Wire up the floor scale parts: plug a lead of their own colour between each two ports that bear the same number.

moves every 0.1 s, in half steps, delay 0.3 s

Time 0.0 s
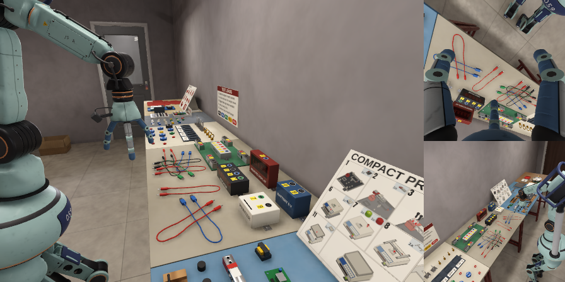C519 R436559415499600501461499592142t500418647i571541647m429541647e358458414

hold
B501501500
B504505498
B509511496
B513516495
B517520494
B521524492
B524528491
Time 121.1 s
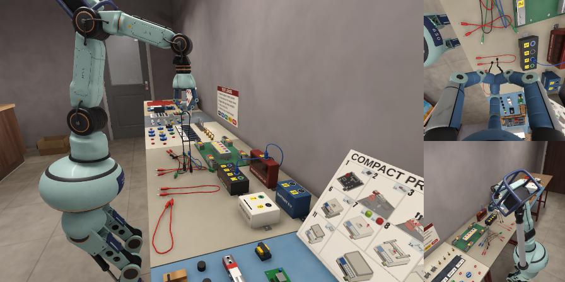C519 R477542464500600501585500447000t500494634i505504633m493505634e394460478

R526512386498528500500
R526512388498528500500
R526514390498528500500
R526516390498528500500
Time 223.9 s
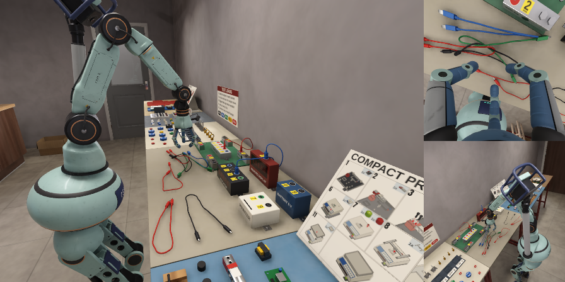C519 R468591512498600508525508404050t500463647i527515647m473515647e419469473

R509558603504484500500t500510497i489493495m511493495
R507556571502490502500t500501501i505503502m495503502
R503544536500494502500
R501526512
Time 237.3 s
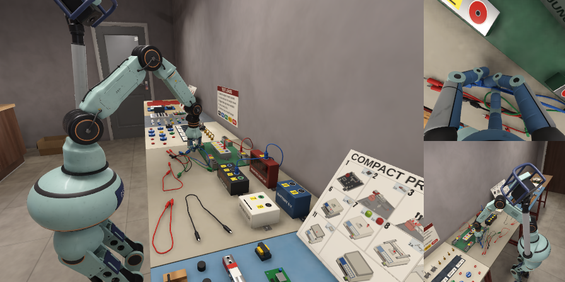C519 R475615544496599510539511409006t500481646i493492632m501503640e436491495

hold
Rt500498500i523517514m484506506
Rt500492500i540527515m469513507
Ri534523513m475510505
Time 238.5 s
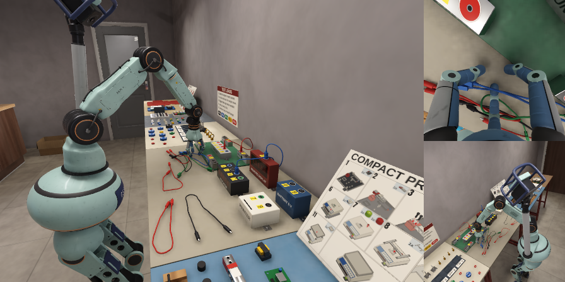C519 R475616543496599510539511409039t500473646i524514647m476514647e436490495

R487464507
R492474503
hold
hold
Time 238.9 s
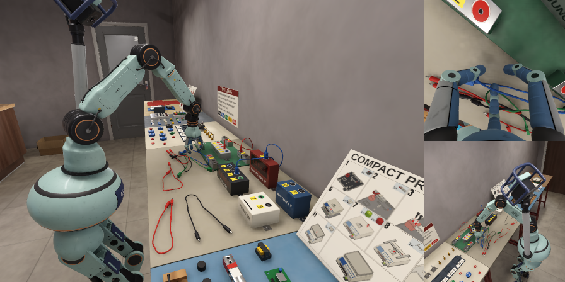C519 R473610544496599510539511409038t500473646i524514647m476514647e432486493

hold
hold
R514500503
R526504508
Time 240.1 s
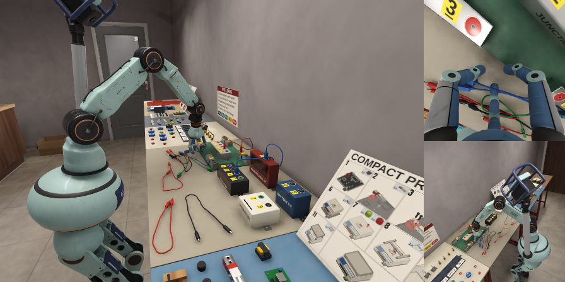C519 R478615546496599510539511409038t500473646i524514647m476514647e437492496

Rm484510500
Rm482511501
Rm482511500
Rm486508499
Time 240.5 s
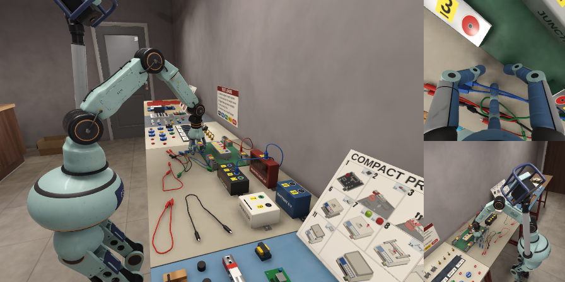C519 R478615546496599510539511409039t500473646i524514647m476514647e437492496

hold
hold
hold
hold
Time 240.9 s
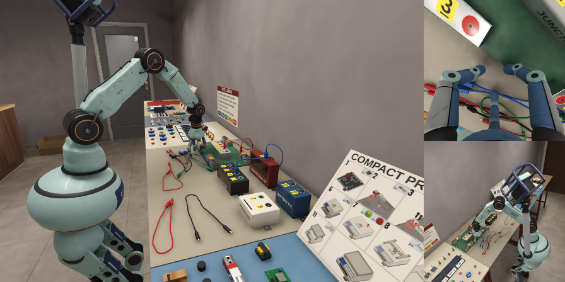C519 R478615546496599510539511409055t500473646i524514647m455526647e437492496

hold
R500486500t500503500i497498500m510494500
R500472500
R500462500m510494500
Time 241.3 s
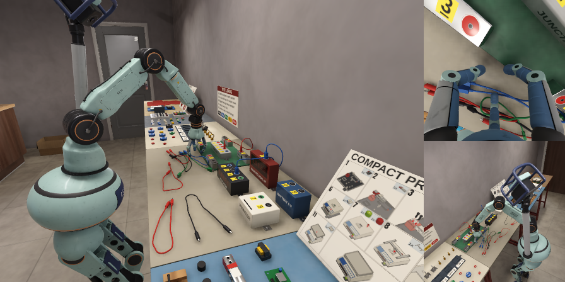C519 R478615546496599510539511409057t500473646i524514647m452528647e437492496

R498460500m510494500
R496470496504498504500m510494500
R495480492509494511500m510494500
R491490487515490517500m511494500
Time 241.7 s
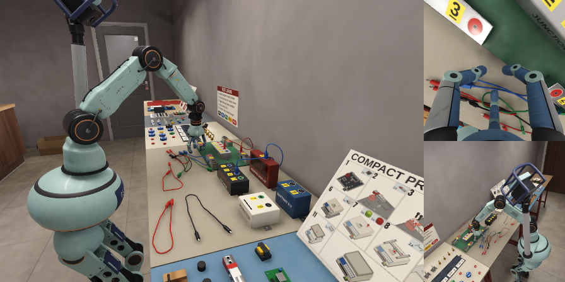C519 R478608546496599510539511409044t500476646i521512647m463521647e434488493

R489496487521488522500i499499500m502499500
R489498487525488522500t500508498i490495496m507496497
R489500487528488522500t500500501i500501500m505497500
R489502487533490520500t500498501i502501501m504498501
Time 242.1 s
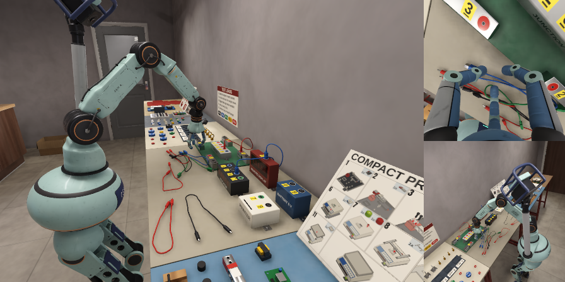C519 R476605544486597518543522412036t500476646i521512647m474515647e436487489

R487506487535492519500t500496501m502499501
R485508487537494515500
R485510489537496513500
R489514491527500510500
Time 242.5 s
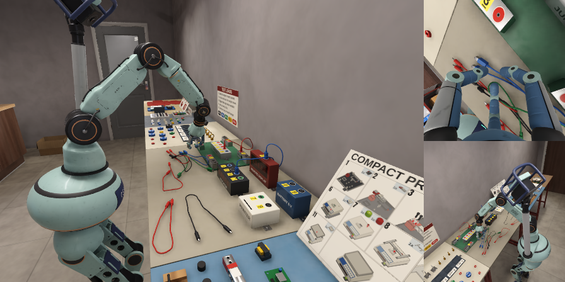C519 R473604542469587538544548424031t500477647i519511646m478513647e442489484

R490516495516500505500
R494510500508500503500
hold
hold
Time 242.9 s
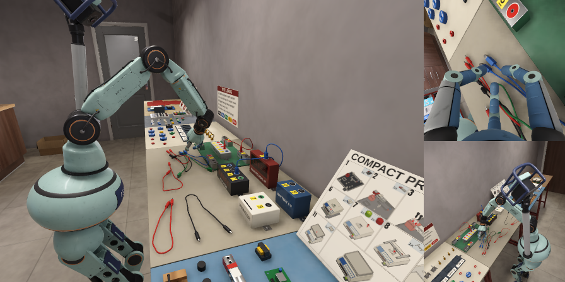C519 R471606540462574556541568439031t500476647i520511647m479512647e447493480

hold
hold
R493510510t500505500i495497500m504497500
R485520517500502500500
R482524521500504500500t500505500m504497500
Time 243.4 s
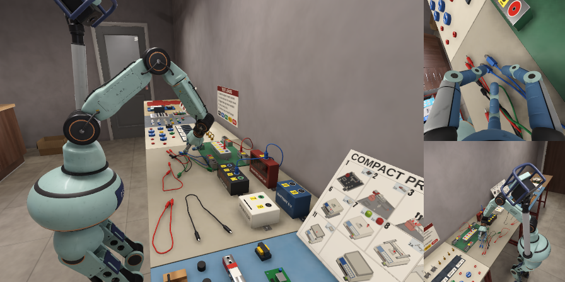C519 R470607540461572558540569440031t500476647i520511647m479512647e447493480

R484524521t500502499i496498498m503499499
R489528511t500509496i488494494m511494495
R496530504t500503499i495497498m504498498
R495522508t500508497i490494495m510494495
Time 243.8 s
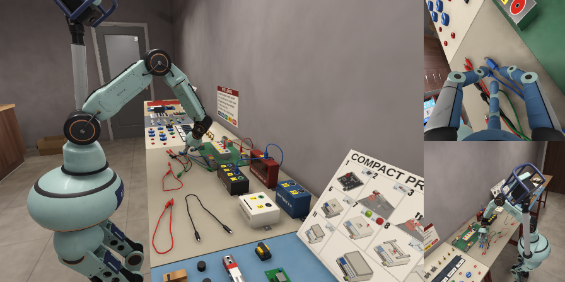C519 R467611544462572558539569439021t500481647i516509647m483510647e448495483

R493510512t500511495i487492492m514492492
R493506510t500496502i507504503m495503503
R496510506t500492504i511507505m492505505
R498510502t500491504i512508505m490506505
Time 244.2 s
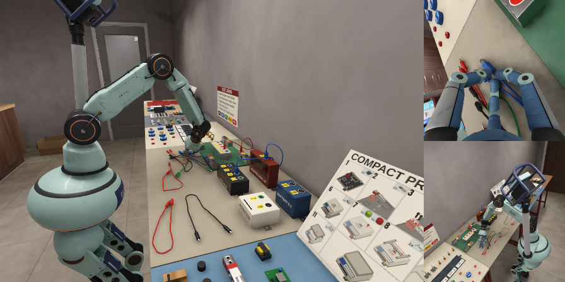C519 R466617546462572558539569439003t500489644i506503642m491505643e449498485

R500508502t500494502i507505503m492505504
Rt500499501i507506504m492507505
Rt500501500i507507504m492508505
Rt500502499i508508504m491508504
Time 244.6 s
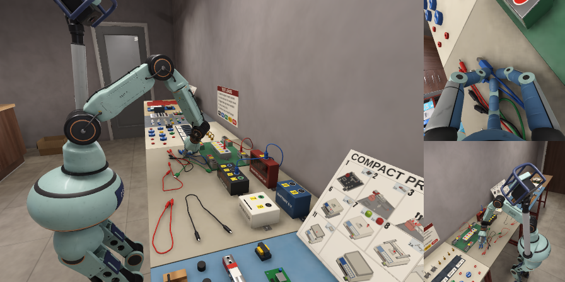C519 R465617547462572558539569440013t500482647i512505644m489505644e449499486

Ri508508504m491509504
Ri508509505m491510505
R500500500m490510505
R498494502i509510505m490511505
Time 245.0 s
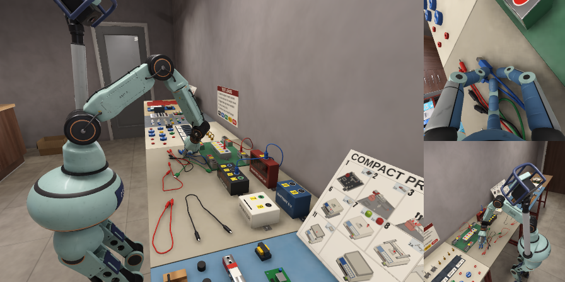C519 R465617547462572558539569440014t500482647i513505645m487505645e449499486

R494496506m491510504
R489502511i506508502
R487504515i505506502m495506502
R487506515i503505501
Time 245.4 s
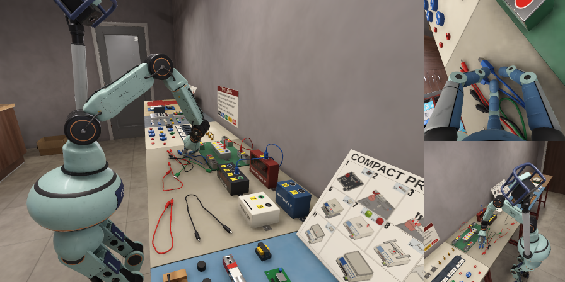C519 R464616548462572558539569439022t500483646i517510648m483510648e448498486

R491514511i502503501m497505501
R496520506i501503501m498504501
R496518502i501503501m499505501
Ri501505502
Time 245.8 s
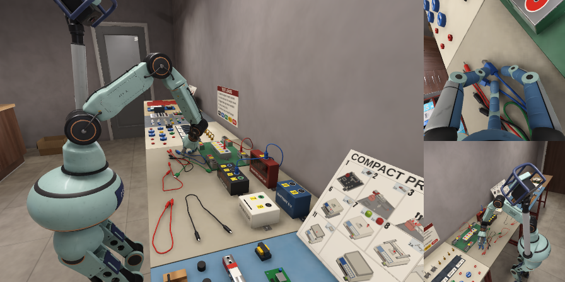C519 R463616550463572558539569439023t500483646i518510647m482510648e447498487

Ri500507502m499508502
R498512504m499508502
Rt500504500i493499500m507499500
Ri488497496m511497497
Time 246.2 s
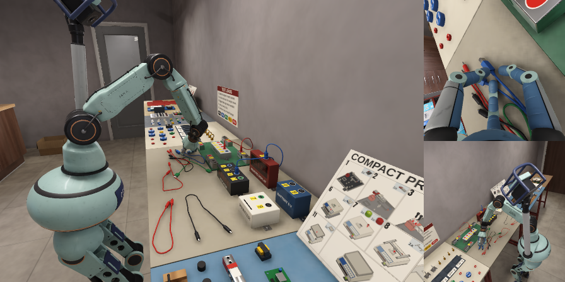C519 R462617550463572558539569440020t500483646i517507647m483507646e448498488

Ri491498496m509498497
Rt500504500i493499497m507499498
Rt500506500m505500498
Rt500508499
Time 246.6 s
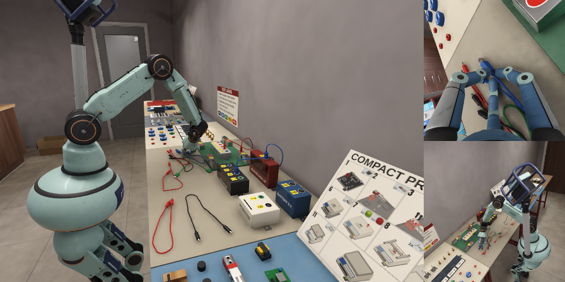C519 R462617550462572558539570440007t500484647i508504644m490504645e448499488

Rt500509498
Rt500509497
Rt500509495
Rt500509494
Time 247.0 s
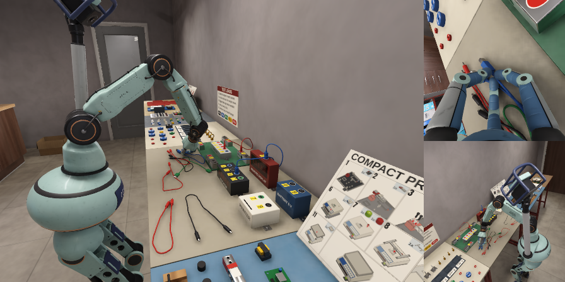C519 R462617550462571559539570440006t500486648i507505644m491504645e448499488

Rt500509493
Rt500509493
hold
Rt500509496i497498498
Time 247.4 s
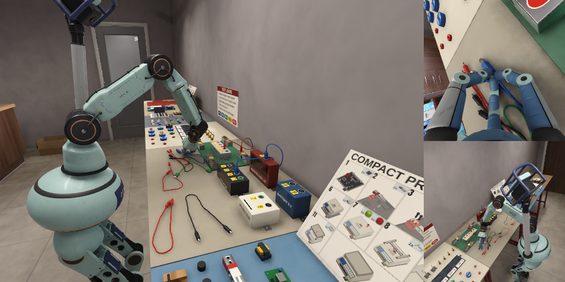C519 R462617550462571559539570440005t500486646i507505644m491505645e448499488

Rt500509498
Rt500509500
hold
Rt500508500
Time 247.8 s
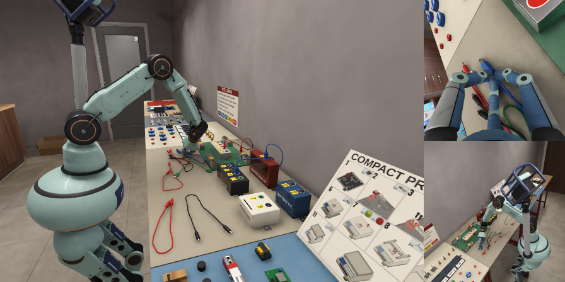C519 R462617550462571559539570440004t500488644i507505644m491504645e448499488

hold
hold
Rt500508497
hold
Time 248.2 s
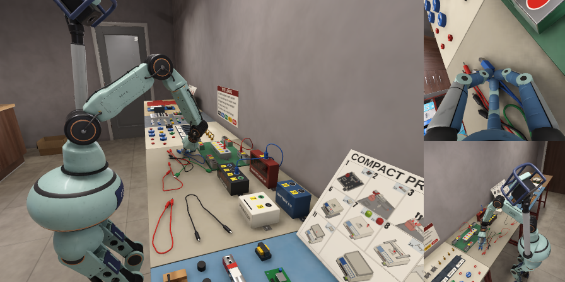C519 R462616550462571559539570440002t500488648i507503643m492504644e448499488

hold
hold
hold
hold
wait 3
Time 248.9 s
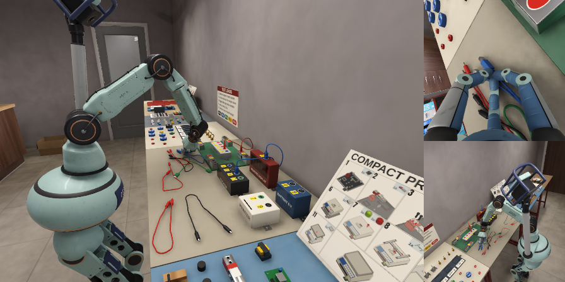C519 R462617550462571559539570440001t500488649i506503643m493503643e448499488

hold
Rt500489497i516510504m486509503
Rt500479496i526516504m476515503
R498508502t500477496i527517503m475515503
R498504500t500489499i522516503m477516503
Rt500500501i518515503m482515503
Rt500504502i514514503m485514503
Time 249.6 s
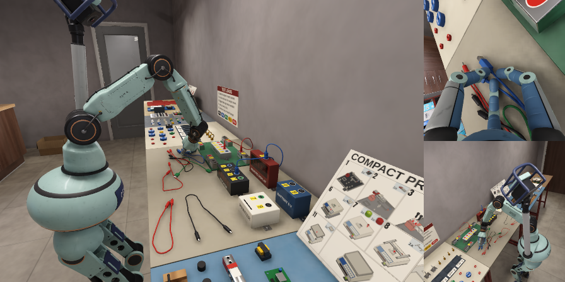C519 R462617550462572559539570440026t500473646i518507644m483507643e448499488

Ri513514503m487514503
Ri511514504m488514504
Ri511514504m489514504
Ri510515505m489515505
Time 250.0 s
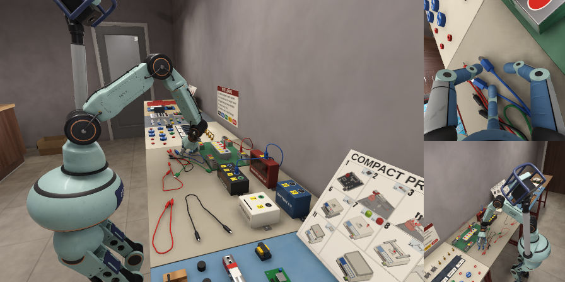C519 R462616550462572559539570440045t500469646i528511644m472511644e447498488

Rm490515505
Ri509516505m490516505
Rm491516504
Ri508517504m491517504
Ri508518504m492518504
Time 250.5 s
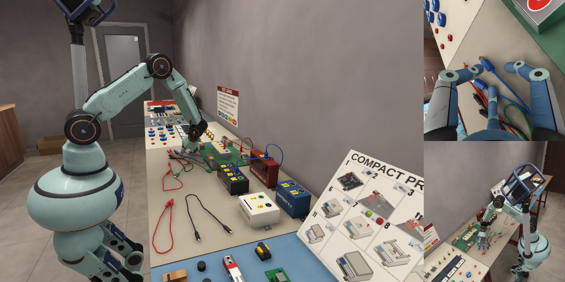C519 R462616550463572559539570440045t500470647i529512646m472512646e447498488

R498512500
R500508498i507519504m493519504
R502506494i506519503m493519503
R507504486
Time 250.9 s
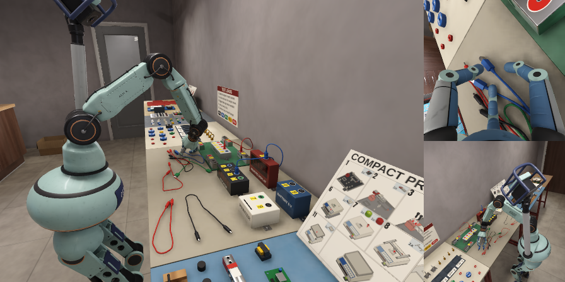C519 R462615550463572559539570440046t500470647i528513647m472513647e447497487

R511504481i505517501m495517501
R516502477i503515500m496515501
R518500473i502513500m497513500
R516490475i501510500m499510500
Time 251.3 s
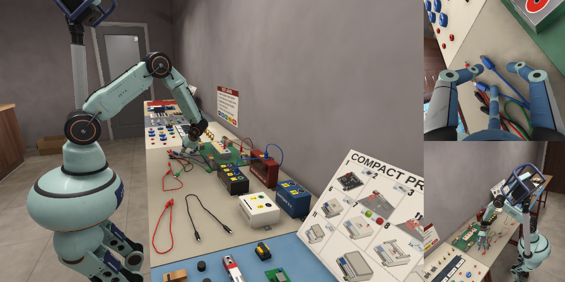C519 R463614548462572559539570440051t500470647i530518649m470518649e447497486

R511476481i500508500m500508500
R507474488i499500500m501501500
R502486494i496489499m502496500
R500496498i496487498m503493499
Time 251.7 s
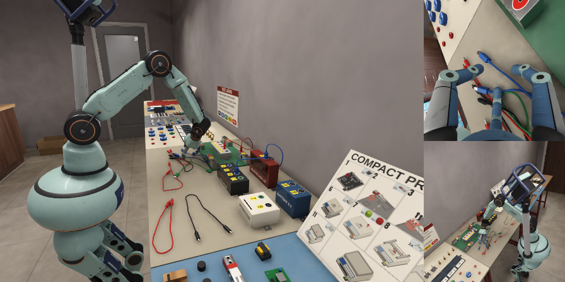C519 R467611543462572558539569440060t500470647i530529649m469529649e447494482

Ri497490498m503491498
Ri498495499m503491498
Rm502493499
R504496496t500505500i496497500m504495500
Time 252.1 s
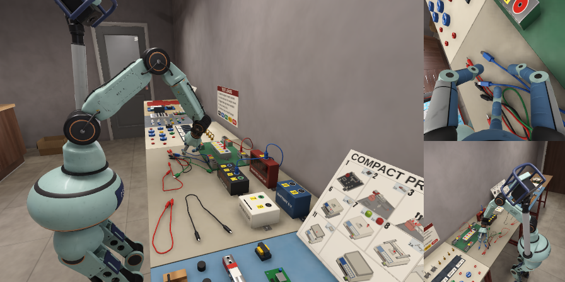C519 R467609543462572558539569439049t500470647i527517647m472522648e446493482

R513490489i496497500m504496500
R513488487t500505500i495497500m505497500
R507494492t500504499i495497498m505497498
Rt500512495i484491493m516491493
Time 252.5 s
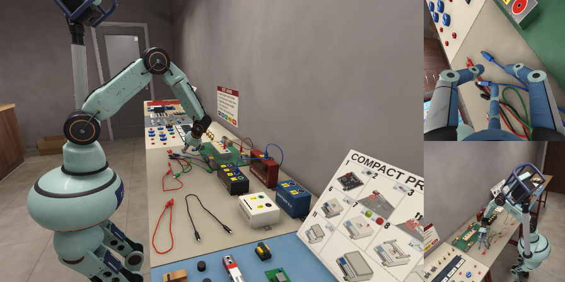C519 R468608542462572558539569439039t500473647i524514647m475515647e447493481

Rt500501500i500499500m501499500
Rt500497502i504502502
hold
hold
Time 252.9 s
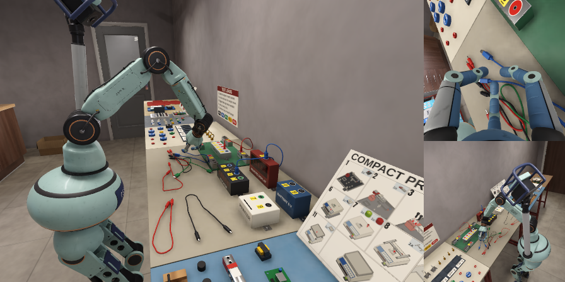C519 R469607541462572558539569439017t500482644i514508643m486508643e447492480

R491508515500498500500t500502499i498499499m502499499
R484518531500496500500t500510496i489494495m511494495
R481522537500494500500t500505500i496498500m503498500
R481520537500494500500m501500502
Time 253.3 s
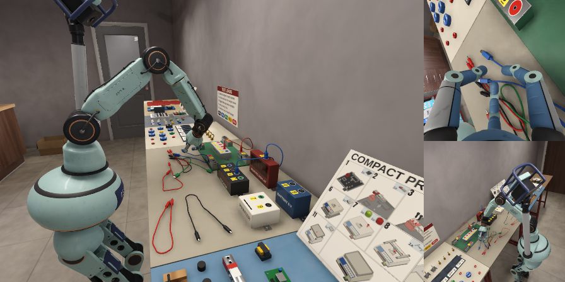C519 R468608542462572558539569440030t500477647i520511646m480511646e447493481

R479520537500494500500t500504499i495497499m505497499
R482520533500496500500t500499500i501501501m499501501
R486524523500498500500i501501501m499501501
R493526510
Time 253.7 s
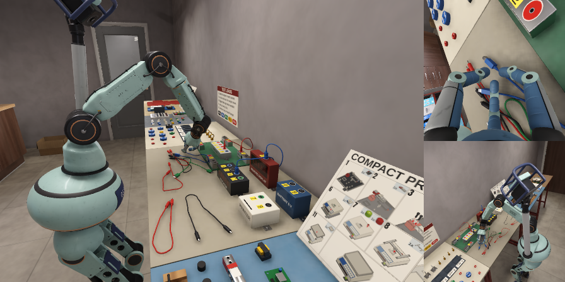C519 R464612550459572556542569441018t500483646i515508645m485509646e447497487

R498520502t500499501
R500514500
Rm499503501
Ri501505502m498505502
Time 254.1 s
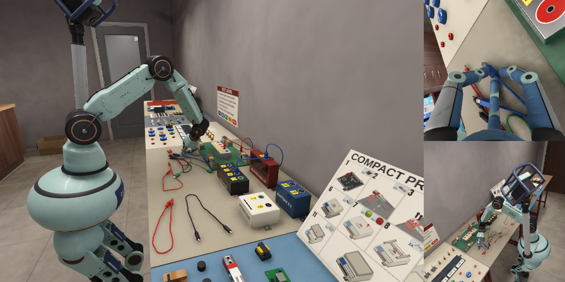C519 R462617553459572556542569442018t500481646i515507645m485507646e448500490

R498508502i502506502m498506502
Ri502507503m498507502
Rt500505500i493499500m507499500
Ri490499498m511499497
Rt500507500
Rt500509498i494500498
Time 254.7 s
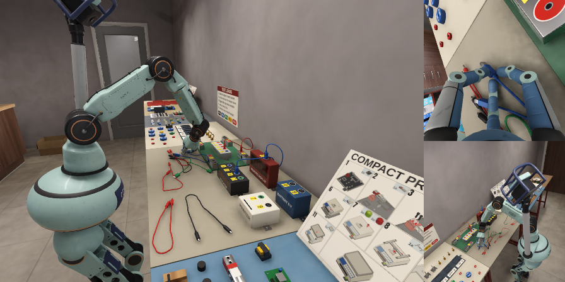C519 R462617553459572556543569442015t500482647i514505645m486505645e448500490

Rt500512497i494499498m508499497
Rt500514496i493498498m509498497
Rt500515494i492498497
hold
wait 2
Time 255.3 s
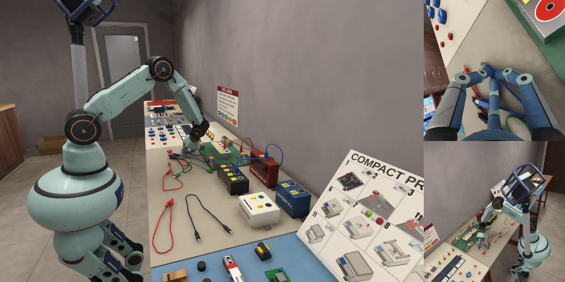C519 R462617553458571556542570442007t500486648i508505645m490505646e448501490

R500500500
R500484500
R500456500t500499499
R500438500t500490501i493498497m507498497
R500454500i492499497m507499498
Rt500493502i491499497m508500498
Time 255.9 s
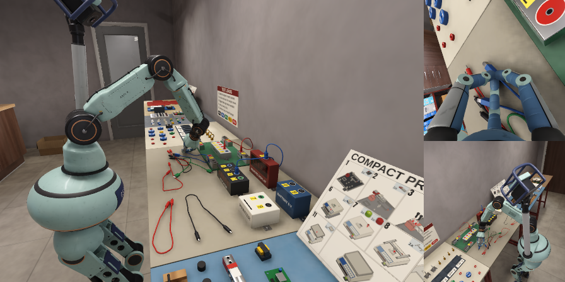C519 R462612553459572556542569442000t500494644i507505645m492505645e446497489

Rt500500501
Ri491498496
hold
R500496500
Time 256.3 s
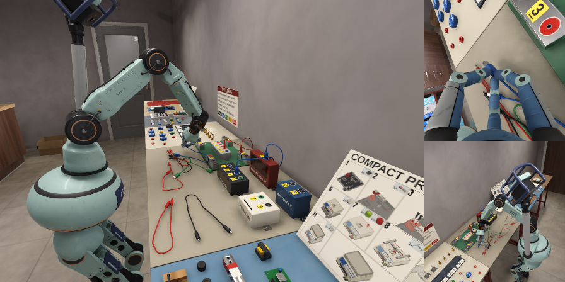C519 R462607553459572556543569442006t500483647i506505646m492505646e444493487

R504478498502500496500
R510458495505498490500
R519452489509492485500
R527456488514486479500
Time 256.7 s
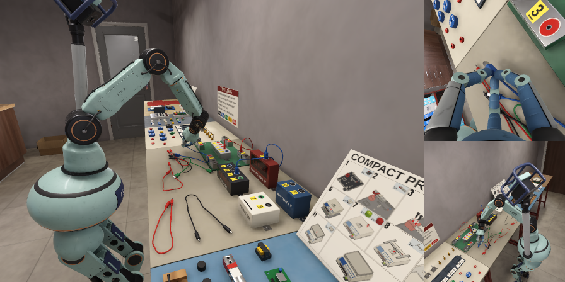C519 R463605553460572556543569442005t500485647i506505646m492505646e443492486

R531466488516480477500
R529474488516478475500
R527480488516478475500
R525484488514478477500
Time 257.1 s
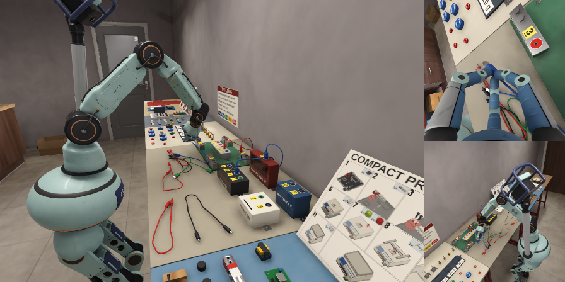C519 R468595551465572559558567454005t500485647i506505646m492505646e440486482

R525486490514478477500
R525488492514476477500
R523490490514476477500
R523490490512478477500
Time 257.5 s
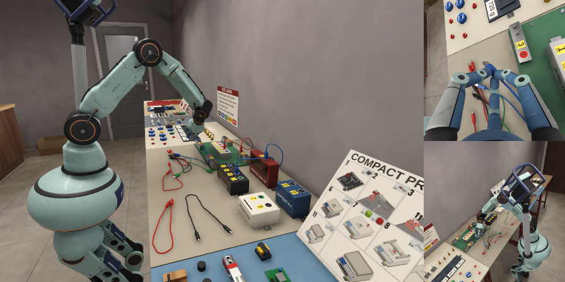C519 R474591548468572562576558472005t500485647i506505646m492505646e440485479

R525490490512478475500
R523492490512476475500
R523494490512476477500
R523494490512476477500
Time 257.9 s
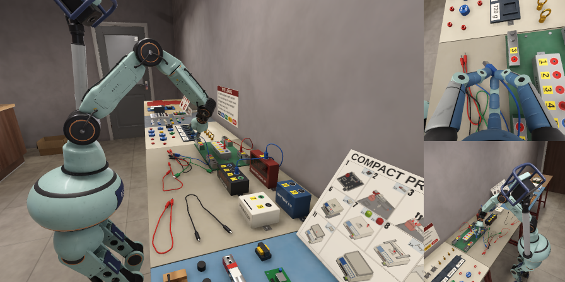C519 R479589546470571564589544492005t500485647i506505646m492505646e441485477

R523494490512478477500
R523494490512478475500
R523494490512476475500
R523494492510476477500
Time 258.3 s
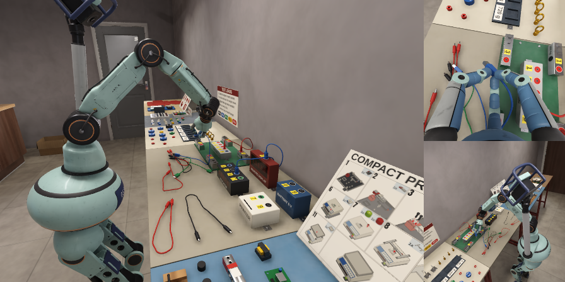C519 R484587544472571565596527512005t500485647i506505646m492505646e442486476

R523496492510478477500
R523496492512478475500
R523496490512476475500
R521498489510476475500
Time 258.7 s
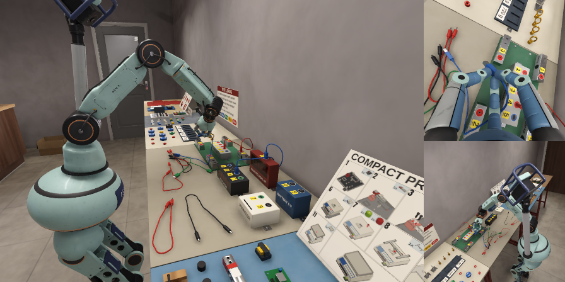C519 R489586542474570566595507531005t500485647i506505646m492505647e444487474

R521498491510476477500
R521498491510476477500
R521498491510478475500
R523498492510478475500
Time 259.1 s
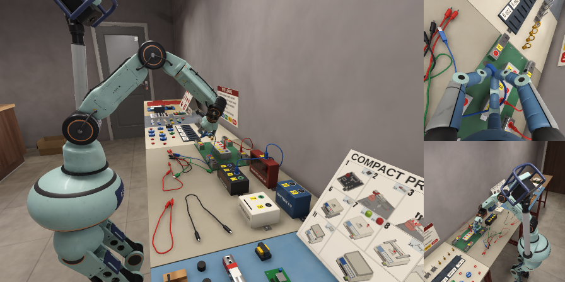C519 R495585539475569567585483549005t500485647i506505646m492505647e446489473

R523498492508478474500
R523500490508476474500
R523500490510476475500
R523500490510478475500
